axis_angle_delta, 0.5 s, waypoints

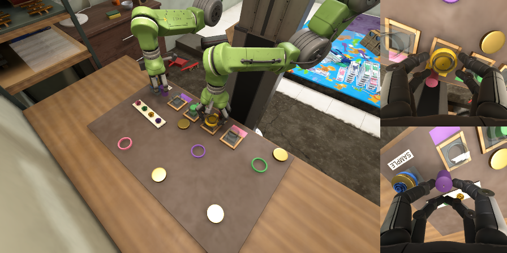R 376 -203 114, 0 0 -100, 44 90 0, 25, tips 18 -20 147, 18 22 146, -18 7 146, -18 -4 146. L 335 50 75, 0 0 -100, 33 -94 0, 50, tips 19 33 147, 18 -33 147, -18 -33 147, -18 32 147. Base. Camera 697 276 606, -42 -40 -81, -66 75 -3

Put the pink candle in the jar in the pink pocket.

right position: -2.5 4.5 1.9; rotation: -0.03 0.04 1.00 4.8; gripper: 1.1; thumb: 0.0 1.2 -0.4; index: 0.0 -1.7 -0.6; middle: 0.0 -1.7 -0.8; ring: 0.0 1.7 -0.9
left position: -5.9 -0.1 2.3; rotation: 0.09 -0.03 1.00 5.3; gripper: 5.1; thumb: 0.0 0.0 0.0; index: 0.0 0.0 0.0; middle: 0.0 -0.2 0.0; ring: 0.0 0.1 0.0
base: 0.0 0.0 0.0
